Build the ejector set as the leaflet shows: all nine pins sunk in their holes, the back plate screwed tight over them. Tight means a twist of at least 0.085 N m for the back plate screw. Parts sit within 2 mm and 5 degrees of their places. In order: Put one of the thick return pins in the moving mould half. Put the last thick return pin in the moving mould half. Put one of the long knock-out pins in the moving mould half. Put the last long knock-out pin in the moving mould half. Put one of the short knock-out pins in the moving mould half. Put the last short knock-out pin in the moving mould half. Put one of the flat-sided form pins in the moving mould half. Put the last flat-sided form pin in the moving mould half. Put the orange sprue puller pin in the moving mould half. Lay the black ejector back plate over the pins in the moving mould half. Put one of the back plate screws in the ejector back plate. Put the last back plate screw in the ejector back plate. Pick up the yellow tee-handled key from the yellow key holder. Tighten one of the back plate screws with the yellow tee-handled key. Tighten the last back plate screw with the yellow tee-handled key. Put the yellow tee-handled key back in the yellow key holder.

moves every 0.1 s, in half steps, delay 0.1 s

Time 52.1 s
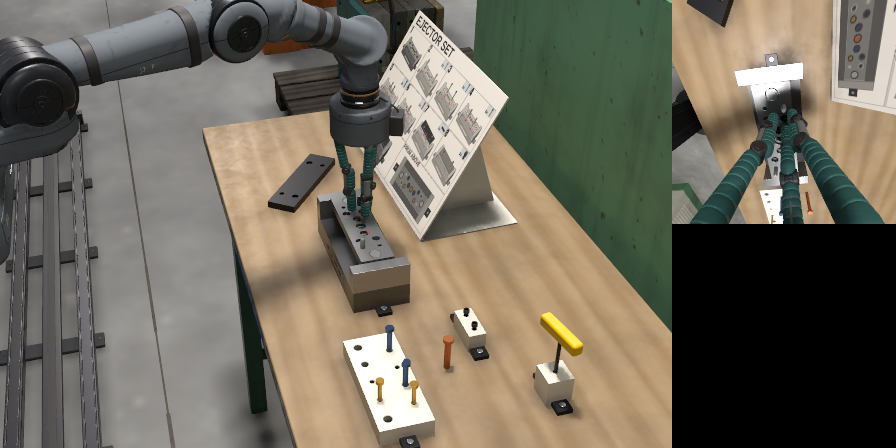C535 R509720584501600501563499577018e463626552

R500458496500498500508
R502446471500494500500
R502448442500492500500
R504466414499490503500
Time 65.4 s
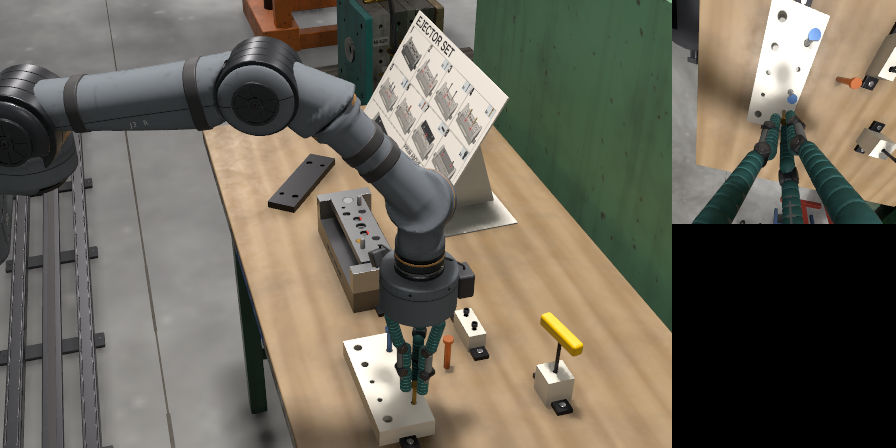C535 R525727481501600501526499596011e479617483

R500426500
R499404503
R497398512
R493406528
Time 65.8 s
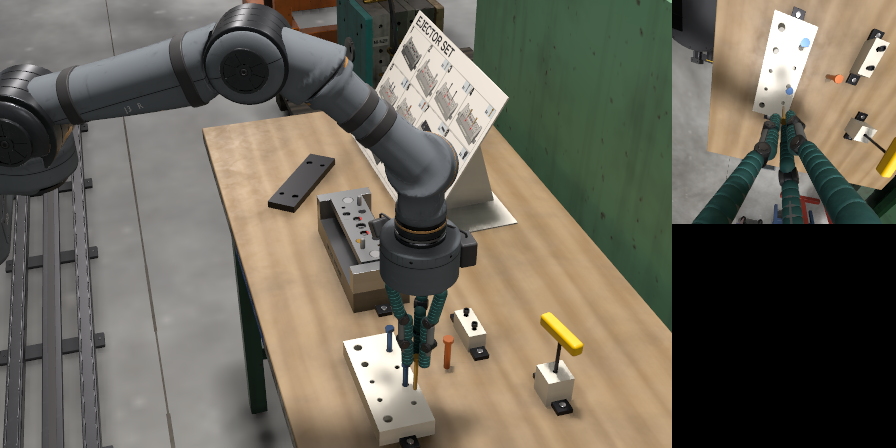C535 R526712481502600501526499596011e476605484

R486440560
R480472591
R474494607
R476500606
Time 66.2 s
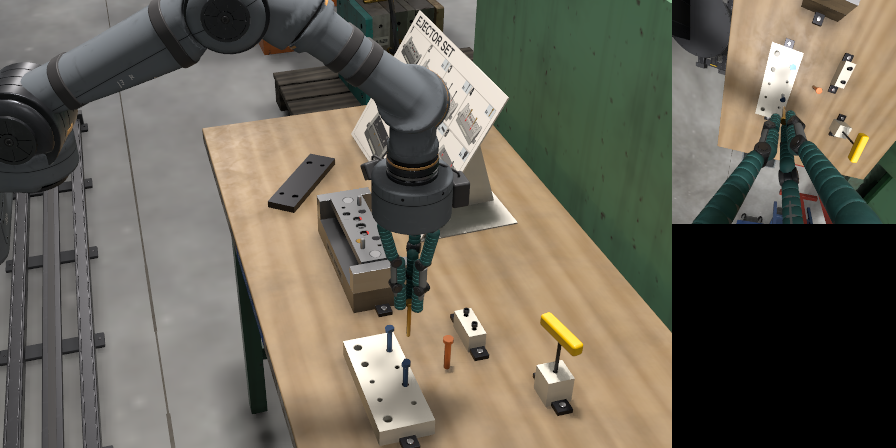C535 R523698493502600501526498596011e471594491

R475500604
R476500601e488496560
R475500604e487498561
R477500603e486500564
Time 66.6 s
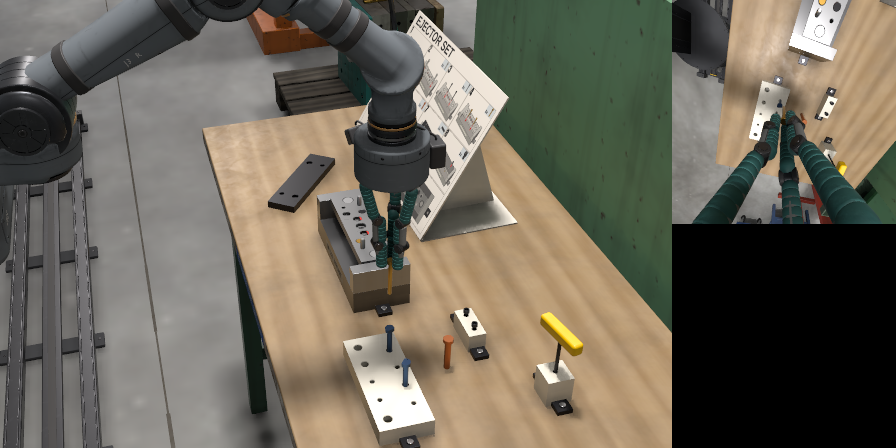C535 R518698514501600501526499596011e469592506

R477500603e486502566
R475500604e486506566
R475500604500498500500e485510567
R476500601e483512563
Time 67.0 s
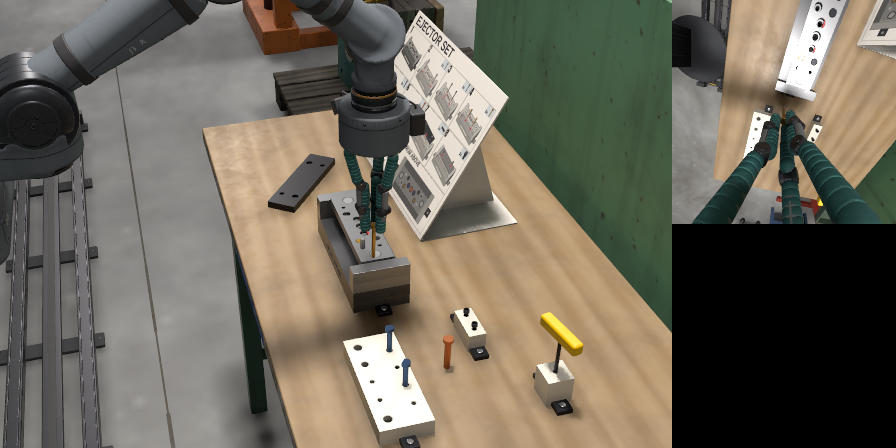C535 R512698540501600501526499596011e465592521

R476500601
R479500602
R478500600
R479502598
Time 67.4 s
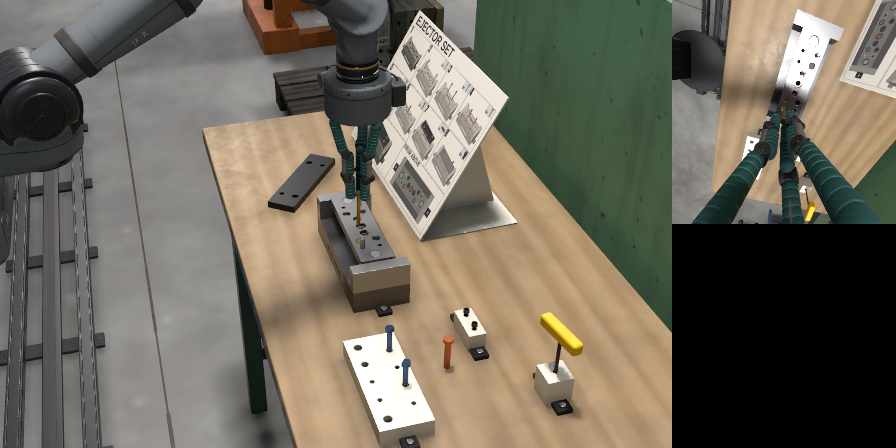C535 R507698562501600501526499597011e462596535

R482510581
R487520561
R493528536
R498530514
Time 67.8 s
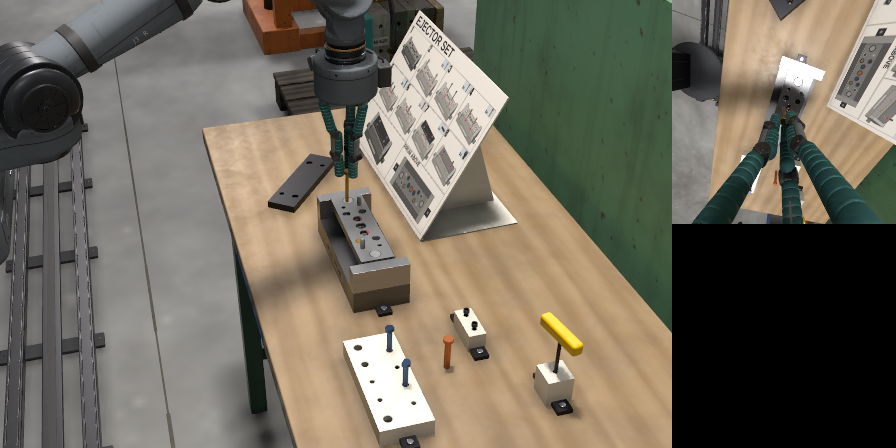C535 R503699579500600500525499597011e459603547

R501520502
hold
hold
hold
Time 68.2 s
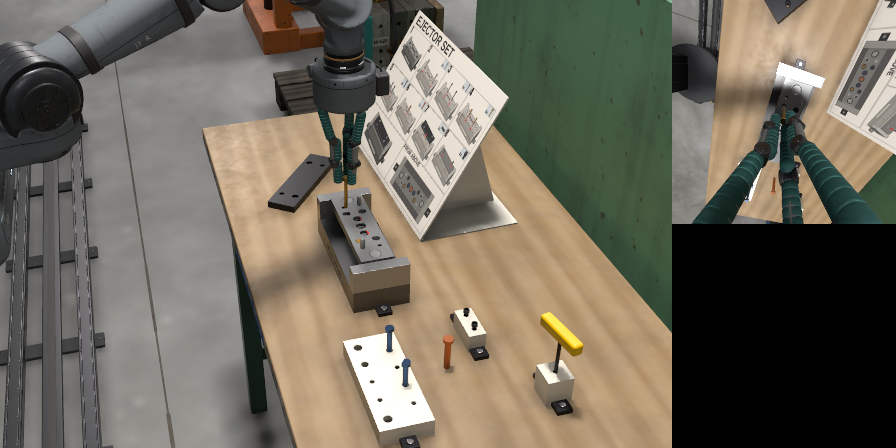C535 R502704582500600501525499597011e459606549

hold
hold
R502512499
R501522497
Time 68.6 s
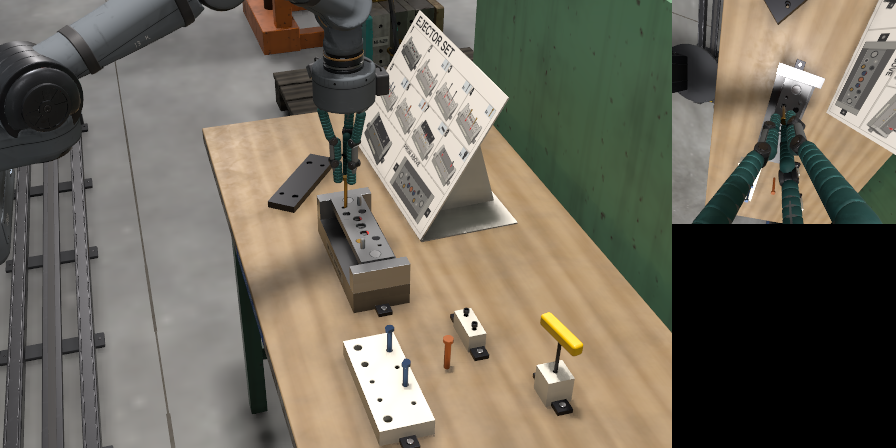C535 R502704582501600501525499597011e459606549

R502522499
R500522500
R500526500499500498500
R497534499
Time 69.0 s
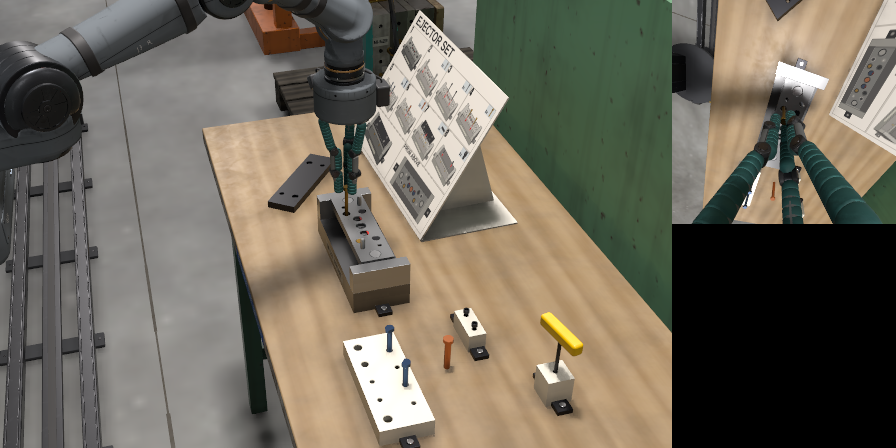C535 R502709582501600501526499597011e460609549

R497540499
R500542500
R500534500
R500522500
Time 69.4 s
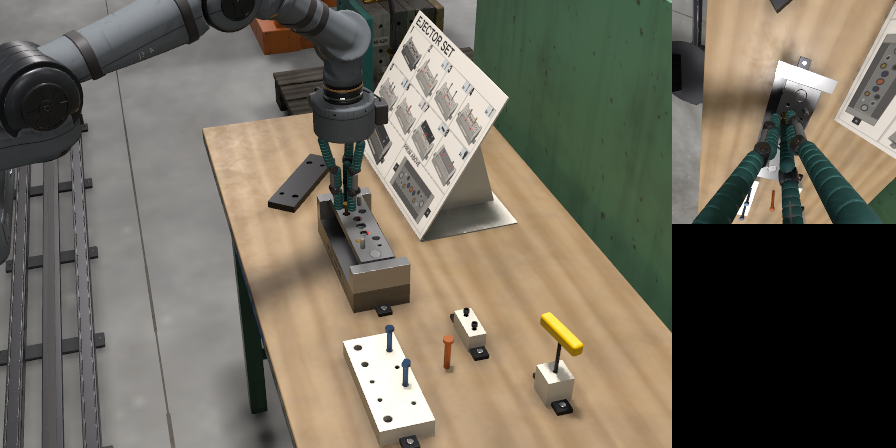C535 R502718582501600500526499597011e461614550

R500510500
hold
R500500500
hold
R500500500500500500507
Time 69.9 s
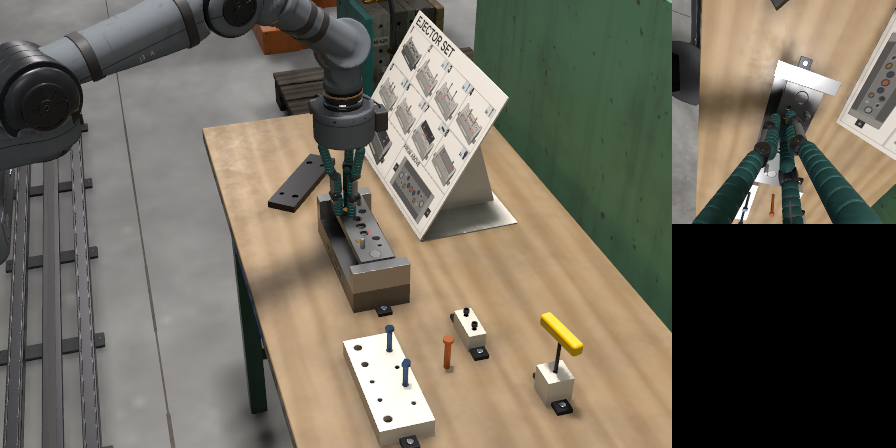C535 R502720582501600501526499597011e461616551

hold
hold
hold
R500496500
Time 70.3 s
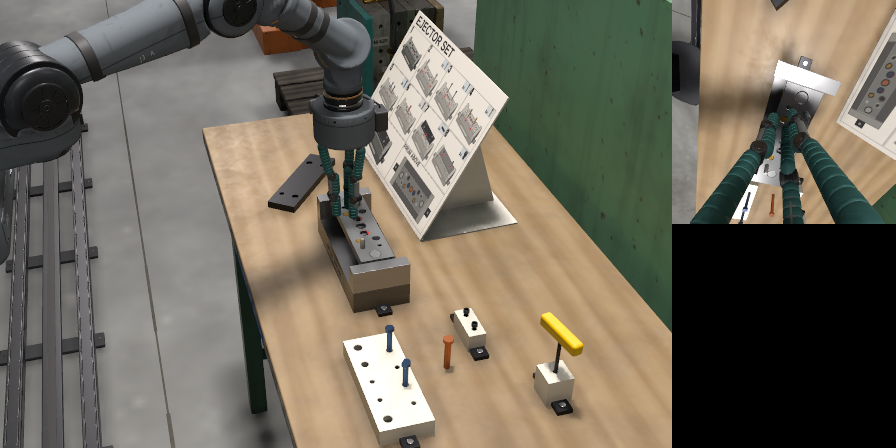C535 R502720582501600501526499597018e461616551

R500476500
R502454495500496500510
R508444465500486500500
R513450432499478503500
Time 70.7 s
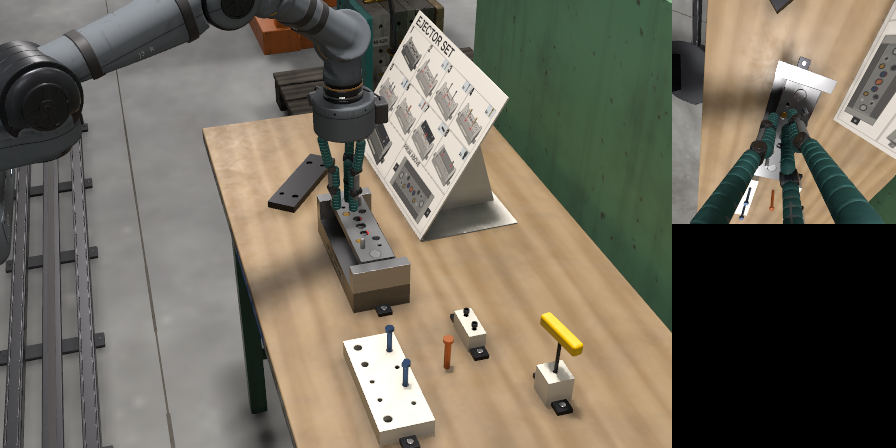C535 R502717582501600501525499597018e461612550

R521470407499472503500
R524492394501472502500
R525500392501472502500
R524500390498472501500
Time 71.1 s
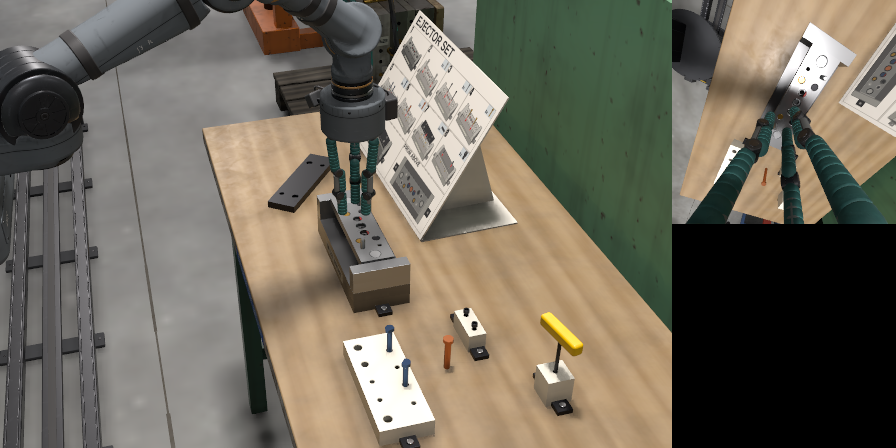C535 R506708566501600501508499600028e464602537

R522500391498472501500
R523500392500472500500
R525500392500472500500
R523500392498472501500
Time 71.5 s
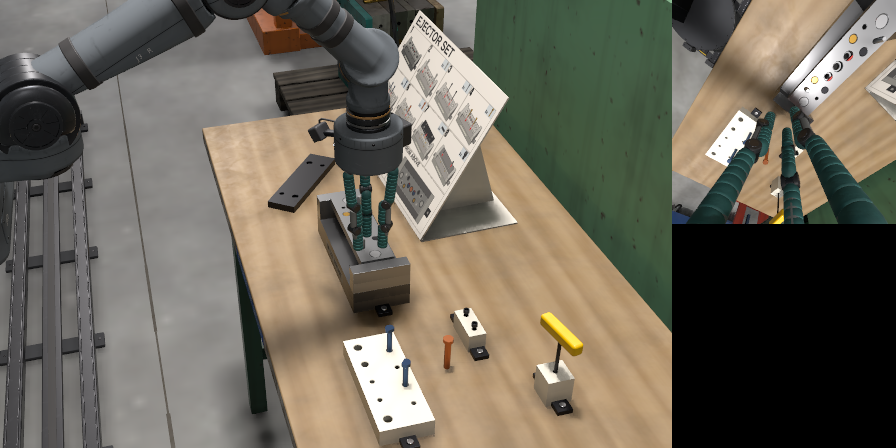C535 R512708539501600501483499599028e468598521

R524502394498474501500
R521508398500474500500
R516528424500476500500
R510548451500480500500
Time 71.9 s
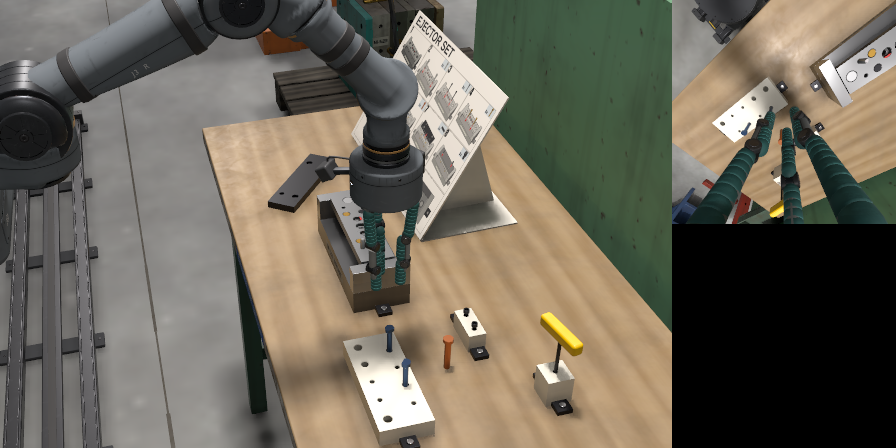C535 R517709516501600501463500593028e472598505

R506550480500486500500
R503540497498492501500
R501522502
R498508501499500498500
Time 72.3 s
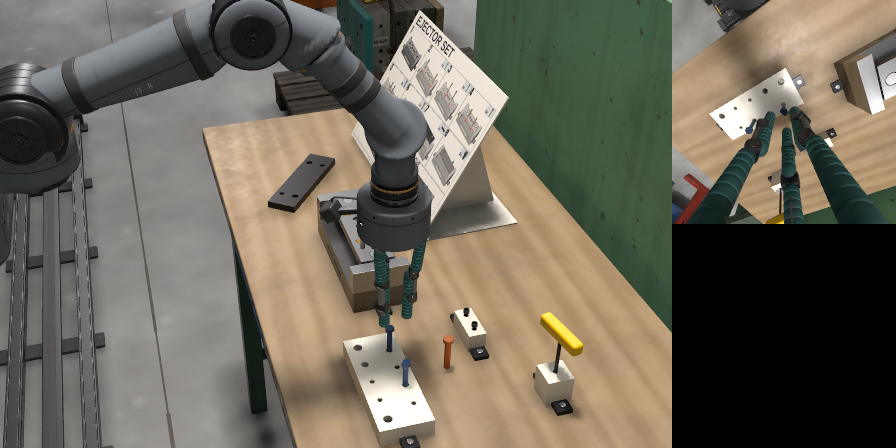C535 R519719509500600501453499588028e475606501

hold
R500500500
hold
hold
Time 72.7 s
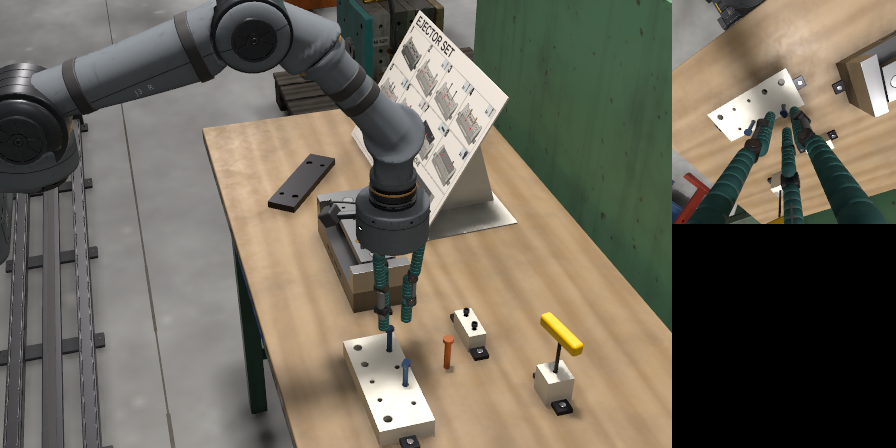C535 R518720509501600500453500588028e475606501

R500512500
R499524498
R500526500
R500520500
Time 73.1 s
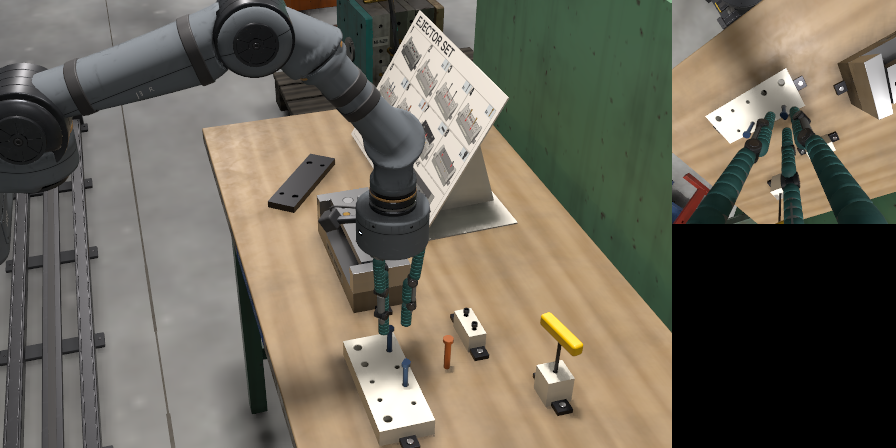C535 R518722509501600500453500588028e476608501

R498510501
hold
hold
R500500500500500500482
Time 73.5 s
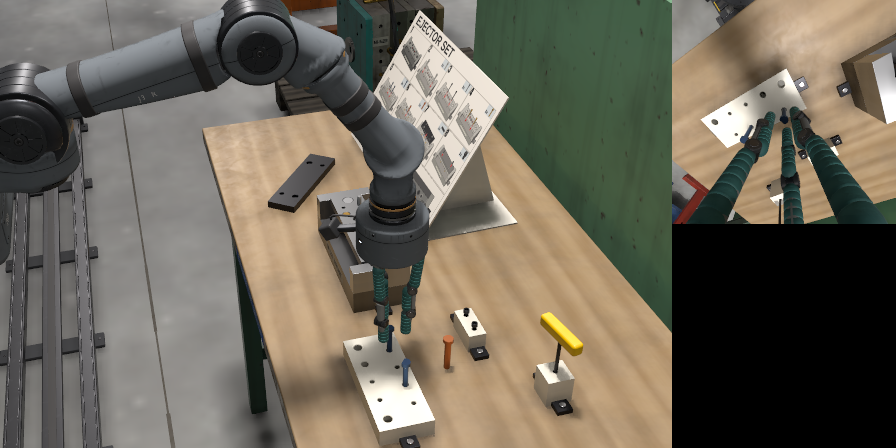C535 R518725509501600500453500588028e477610501

hold
hold
hold
hold
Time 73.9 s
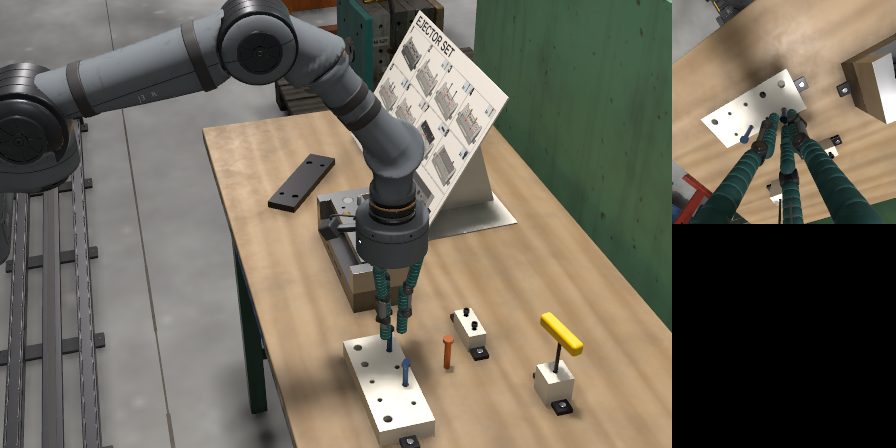C535 R518725509501600500453500588017e477610501

hold
R500496500500500500496
R500476500
R500452500
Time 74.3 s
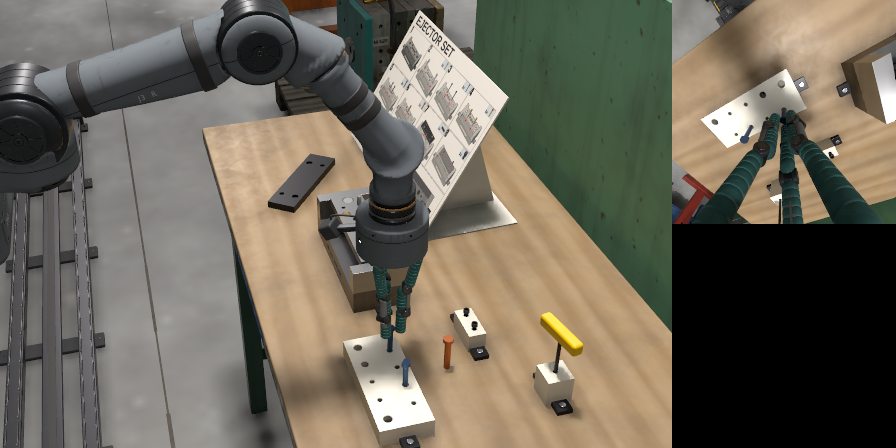C535 R518725509501600500453500588013e477610501

R500430500500498500500
R500420500500494500500
R500422500499482503500
R499430503499468503500
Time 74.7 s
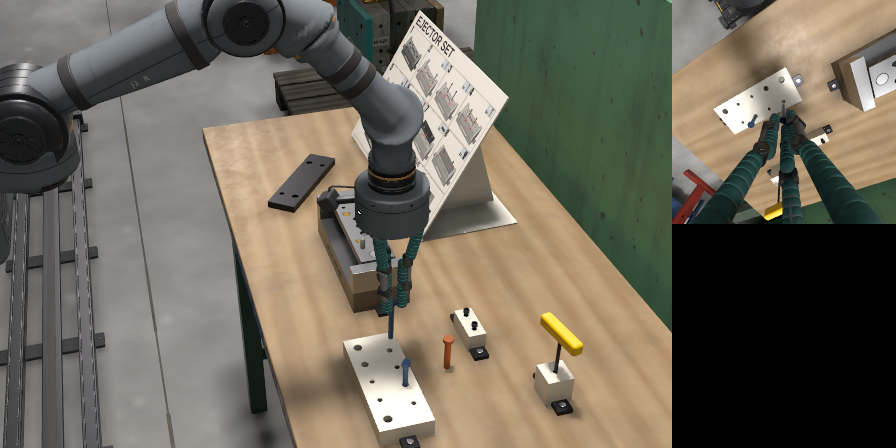C535 R518711509502600501451500587013e473599501

R498440519500464500500
R494450536500462500500
R492470554499462503500
R491488566499462503500
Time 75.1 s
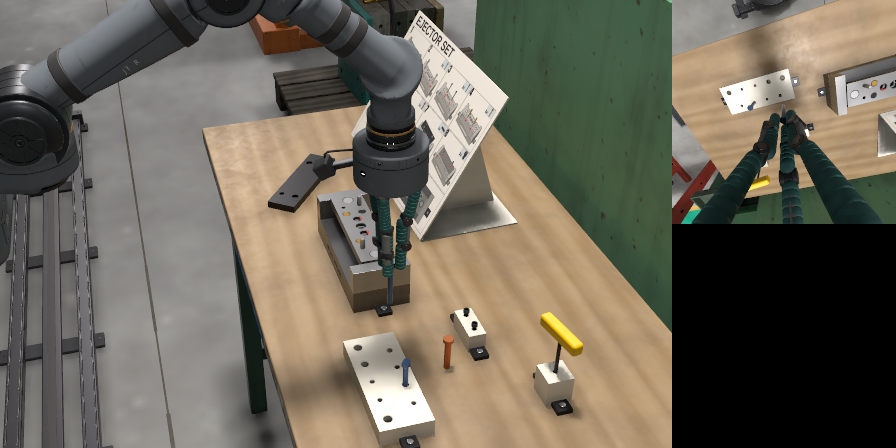C535 R518697513502600501430500572013e468591502

R490498569500464500500
R490500569499464498500
R490500569500462500500
R490500569500462500500
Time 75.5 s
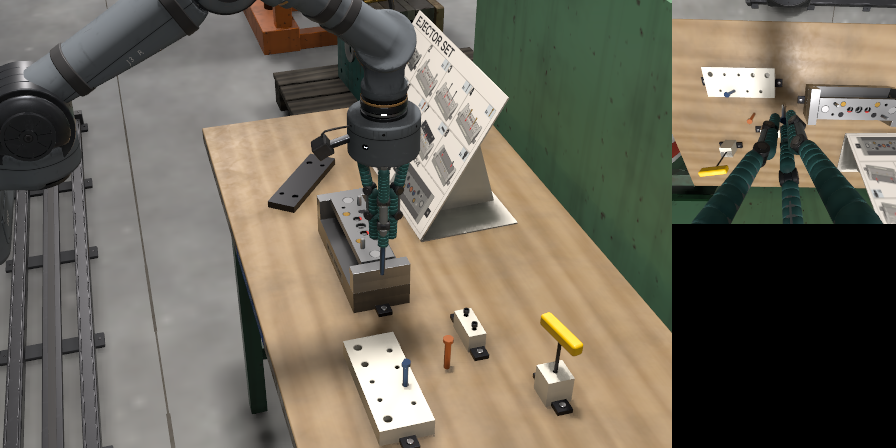C535 R515696528501600500413501549013e467592511

R490500569502464499500
R490500569502464499500
R490500569500464500500
R488500569500464500500
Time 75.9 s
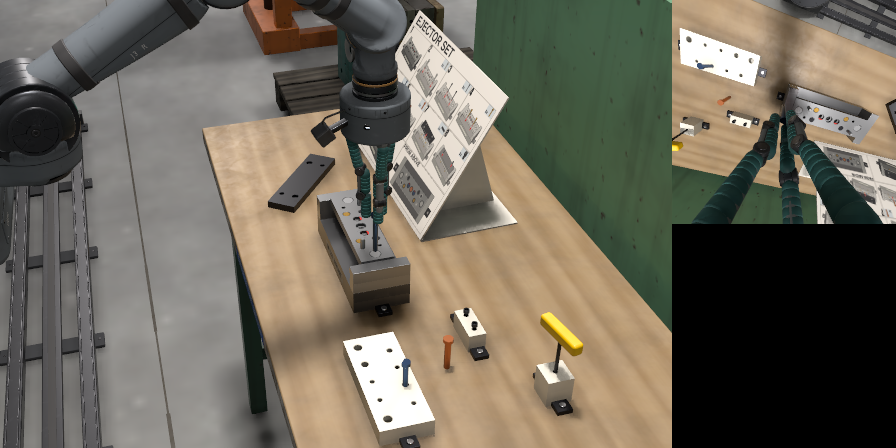C535 R513696543501600501403501522013e465594521

R489500571500462500500
R492502568500462500500
R490510564500464500500
R492518554502466499500
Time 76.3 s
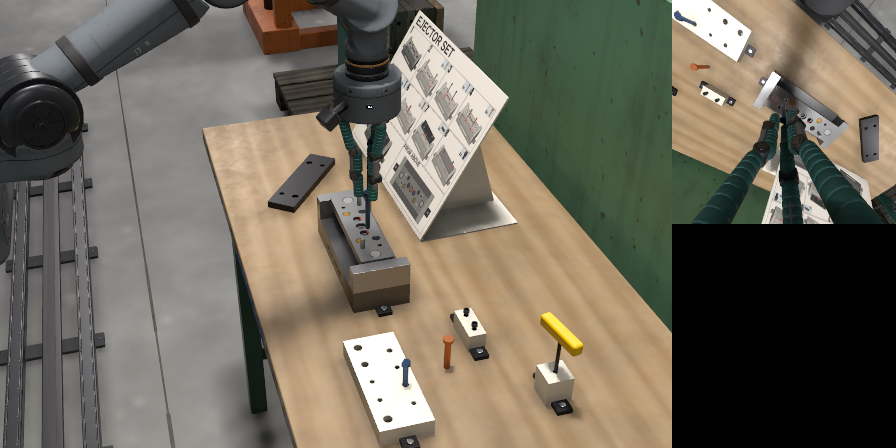C535 R510696559500600500400501493013e464598531

R494526536502476499500
R499530516502488499500
R501520502
R502508499500498500500
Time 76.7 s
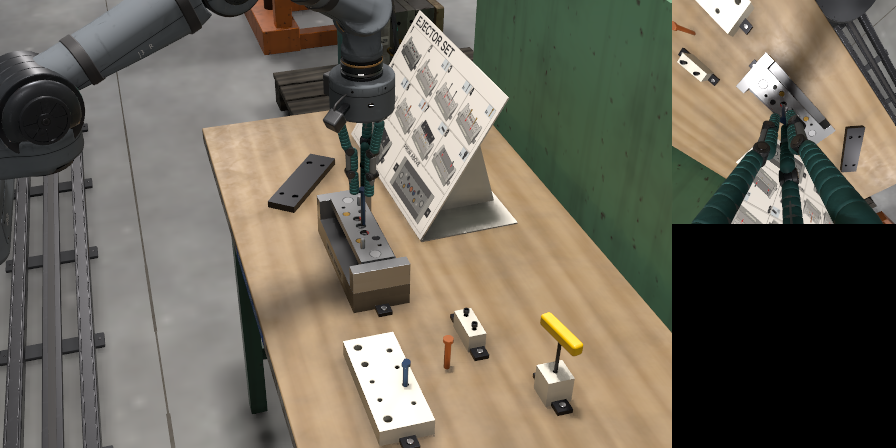C535 R509700567501600500403501476013e464603537

hold
R498500501
hold
hold
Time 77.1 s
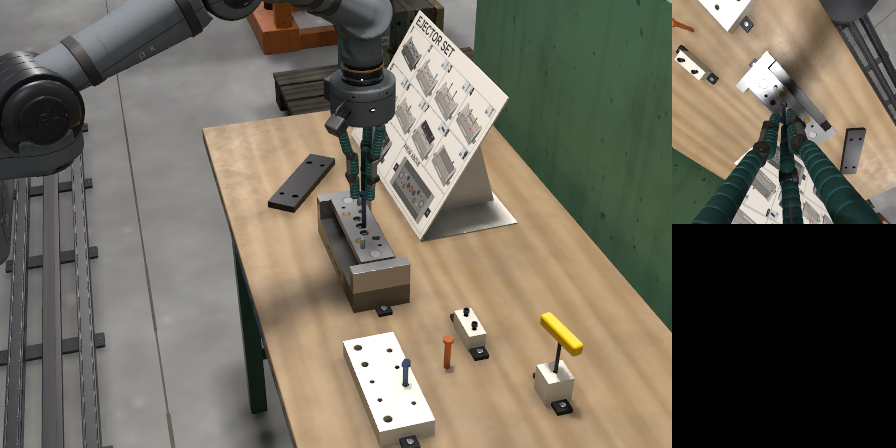C535 R509702567501600501403501474013e464604537

hold
hold
R503510501
R503522503
R503526503
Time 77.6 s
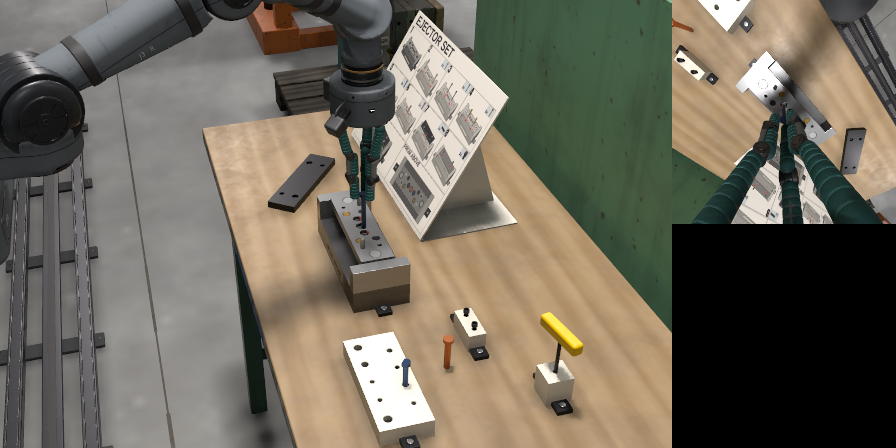C535 R509702567501600501403501474013e464605537

R501524502
R500530500
R499540498
R502546499
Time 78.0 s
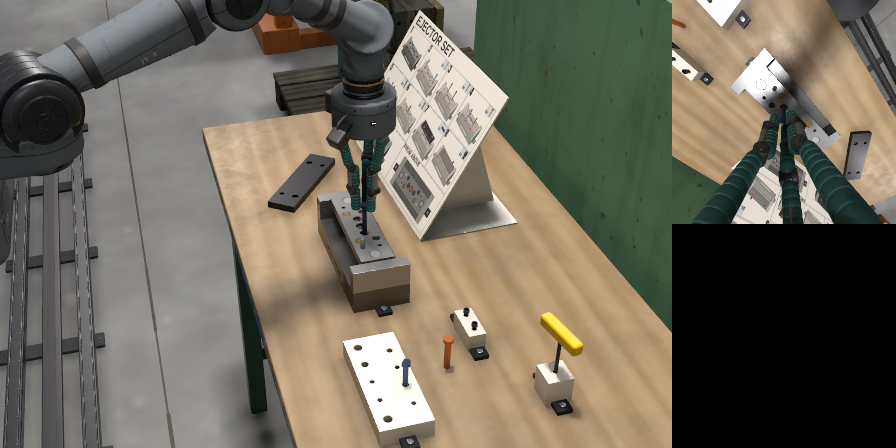C535 R509709567501600501403501474013e465609538

R502546499
R500538500
R500524500
R500512500
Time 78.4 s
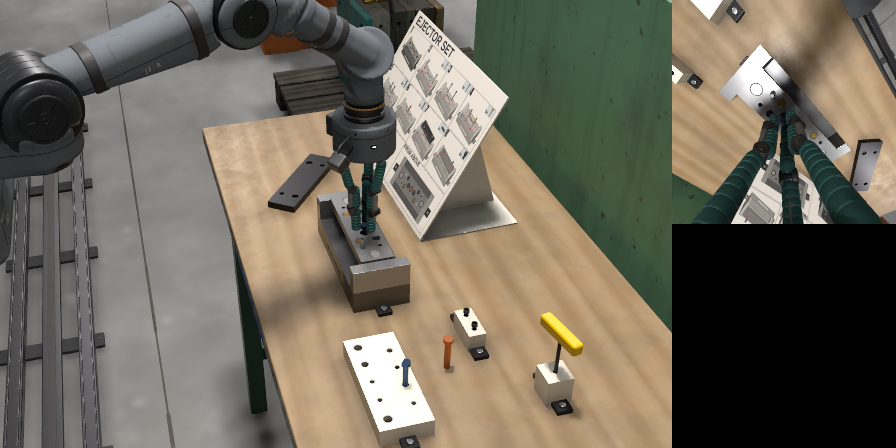C535 R510719567500600500403500475013e467615539

hold
hold
hold
R500500500500500500510
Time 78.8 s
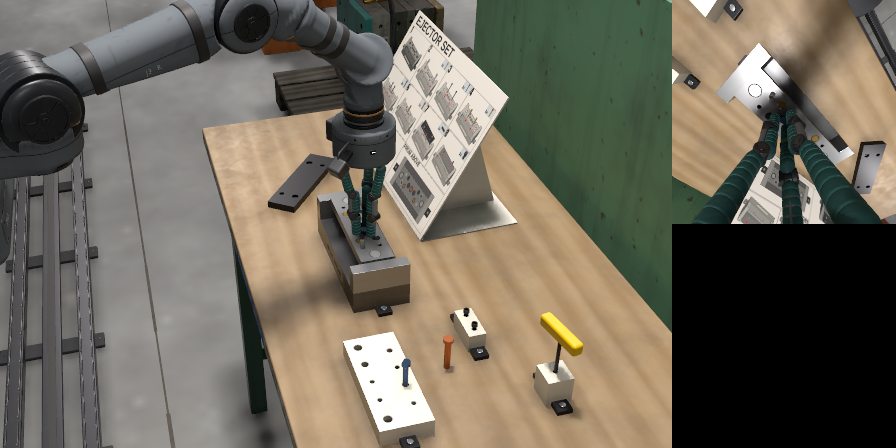C535 R510720567501600501403501474013e467617539

R500500500500500500507
hold
hold
R500492500
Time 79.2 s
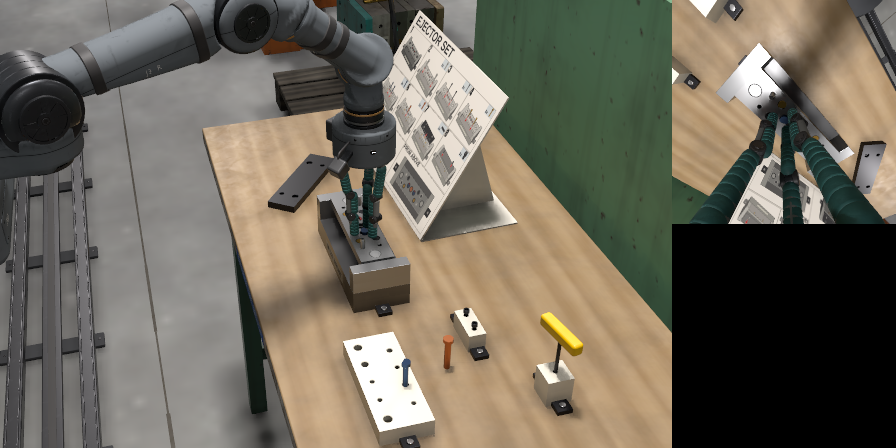C535 R510720567501600501403501474020e467617539

R500482500
R500476500
R499478498
R500484500
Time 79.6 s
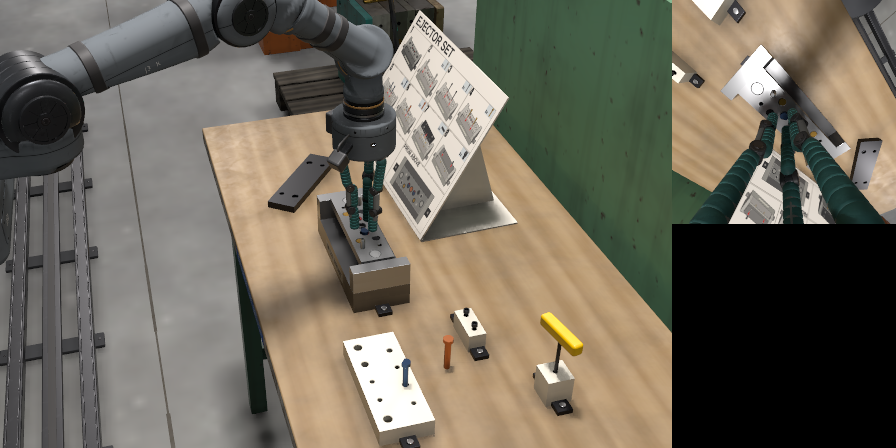C535 R510716567501600501403501474020e466614538

R500492500
hold
hold
hold
R498508501500486500500
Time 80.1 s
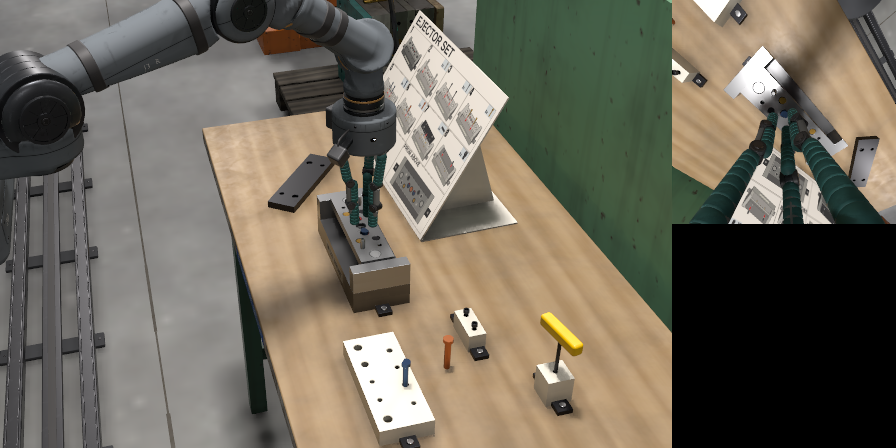C535 R510715567501600501403501474020e466613538

R498514501500472500500
R500518500500468500500
R502518499500468500500
R501516502500470500500
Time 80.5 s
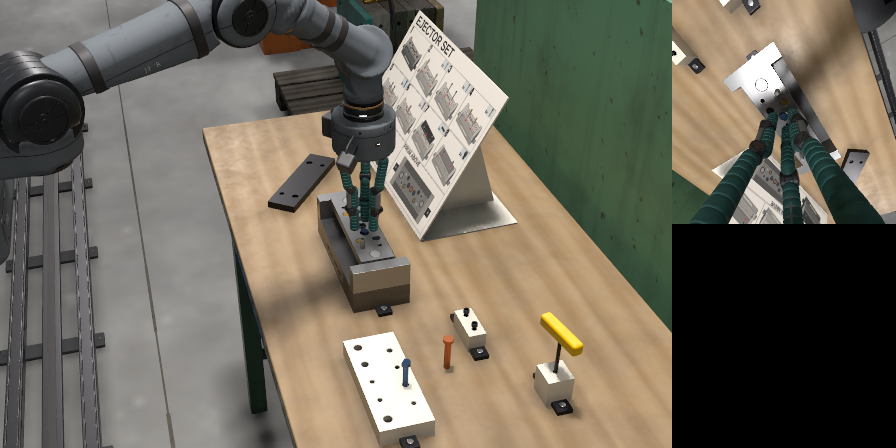C535 R509718567501600500410501456020e466614538

R501514502500474500500
R500510500500484500500
hold
hold
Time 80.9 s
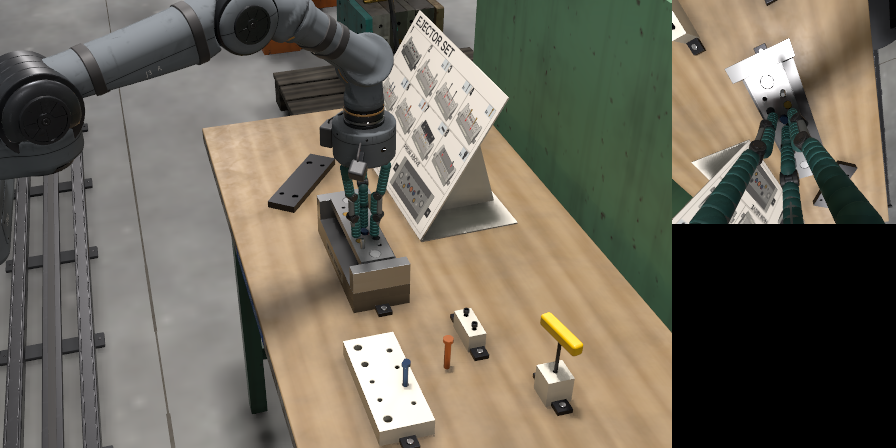C535 R510720567501600500418501442020e467617539

R500498500500500500480
hold
R500500500
hold
hold
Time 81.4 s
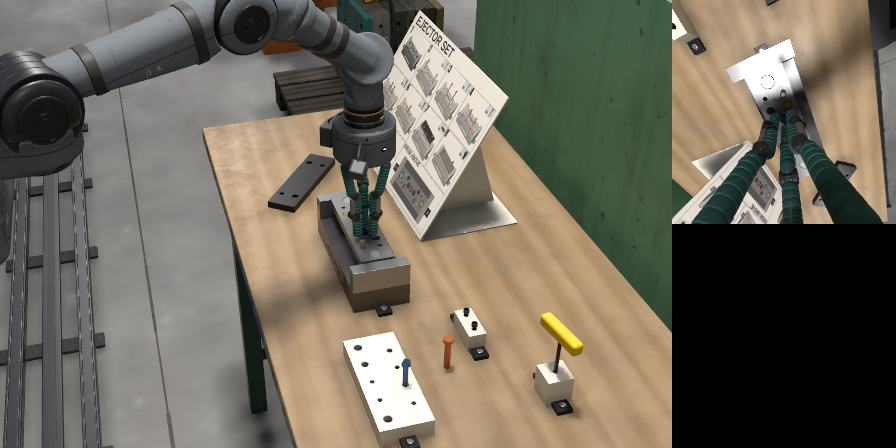C535 R510720567501600500418501442014e467617539

hold
hold
hold
hold
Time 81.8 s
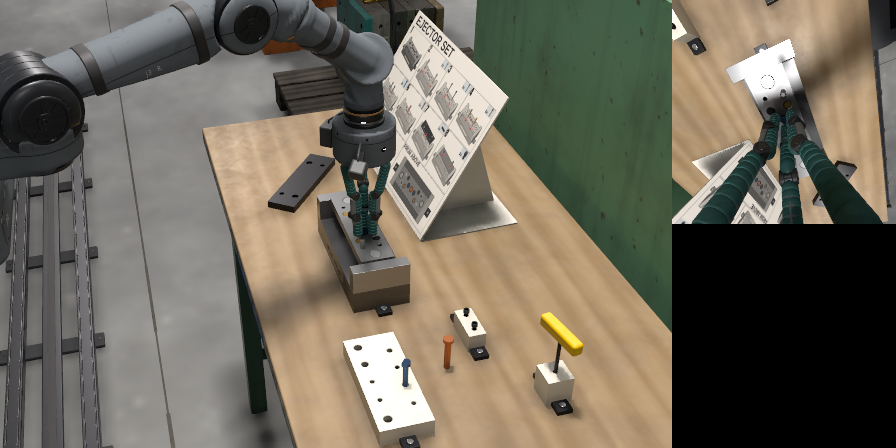C535 R510720567501600500418501442013e467617539

hold
R500500500500504500500
R500500500500520500500
R500500500500538500500
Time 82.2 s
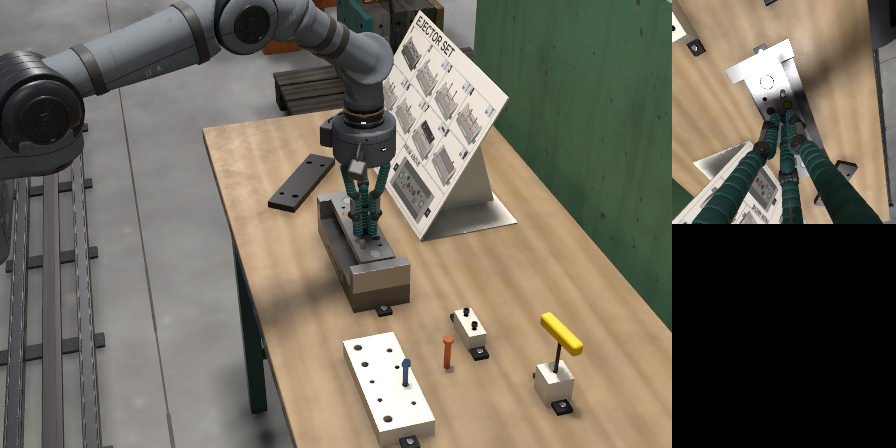C535 R510720567501600500416501445012e467617539

R500500500500546500500
R500500500500544500500
R500500500500526500500
hold
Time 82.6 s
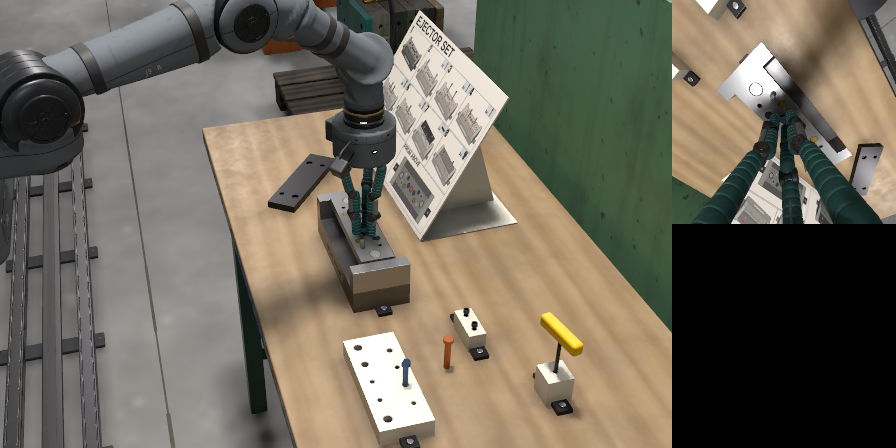C535 R510720567501600500404501474012e467617539

hold
R500500500500500500510
R500500500500500500507
hold
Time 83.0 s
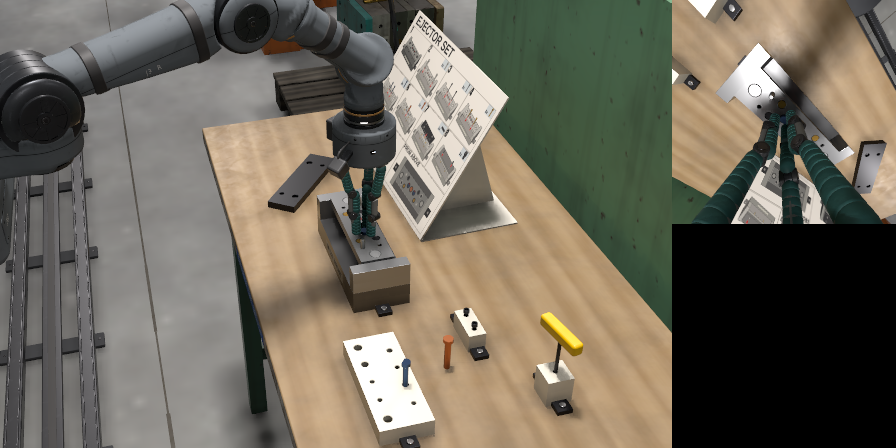C535 R510720567501600501403501475015e467617539

hold
R500498500
R500488500
R500478500
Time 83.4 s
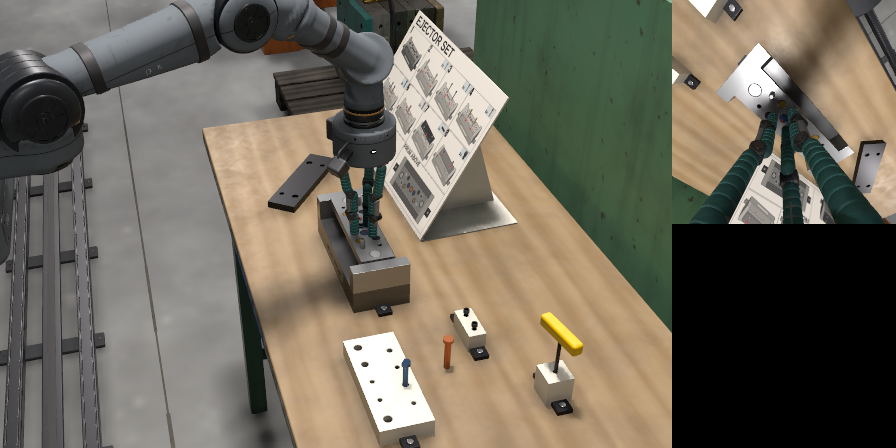C535 R510720567501600501403501475020e467617539

R500476500
R500480500
R500488500
hold
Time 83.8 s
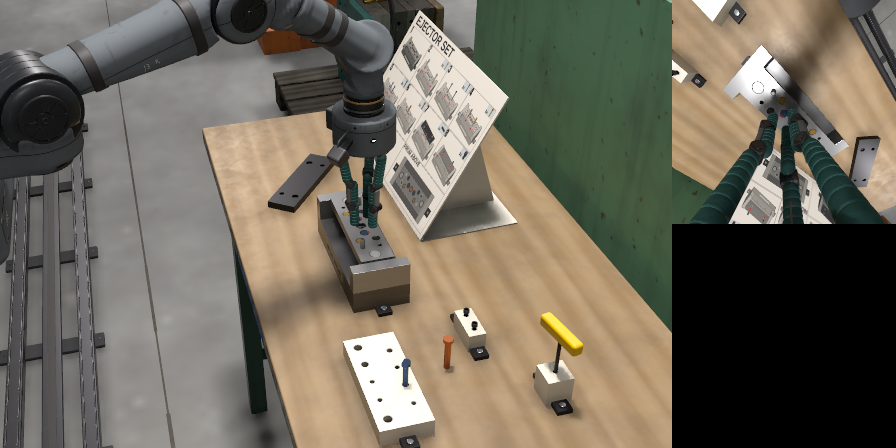C535 R510715567501600501403501475020e466613539

hold
hold
R500478491
R504460476500498500508
R511464442
